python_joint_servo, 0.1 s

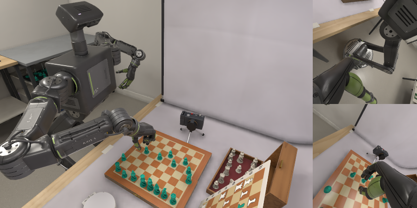R joints 73 68 -72 119 100 -60 -26, 397 -191 873, 2 0 -100, 31 95 1, 25, tips 15 27 125, 24 66 126, 7 67 126, -10 40 66, -21 39 60. L joints 85 137 -106 137 112 -99 -20, -16 346 856, -85 -20 -48, -49 63 60, 96, tips 15 12 123, 21 -106 124, 4 -106 125, -13 -107 122, -28 -104 102. Torso joints 317. Base. Camera 659 -722 1453, -30 78 -55, 94 34 -1
right.servo_j([1.281, 1.188, -1.255, 2.079, 1.751, -1.052, -0.448])
right.gripper.move(0.025)
right.move_thumb(0.015, 0.027, 0.125)
right.move_index(0.024, 0.066, 0.126)
right.move_middle(0.007, 0.067, 0.126)
right.move_ring(-0.010, 0.040, 0.066)
right.move_little(-0.021, 0.039, 0.060)
left.servo_j([1.483, 2.388, -1.855, 2.391, 1.951, -1.724, -0.343])
left.gripper.move(0.096)
left.move_thumb(0.015, 0.012, 0.123)
left.move_index(0.021, -0.106, 0.124)
left.move_middle(0.004, -0.106, 0.125)
left.move_ring(-0.013, -0.107, 0.122)
left.move_little(-0.028, -0.104, 0.102)
torso.move(0.317)
base.move(0.000, 0.000, 0.000)

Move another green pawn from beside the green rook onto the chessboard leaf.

right.servo_j([1.219, 1.333, -1.247, 2.230, 1.777, -1.010, -0.489])
right.move_ring(-0.010, 0.041, 0.065)
right.move_little(-0.021, 0.039, 0.059)
left.servo_j([1.483, 2.387, -1.856, 2.391, 1.950, -1.723, -0.344])
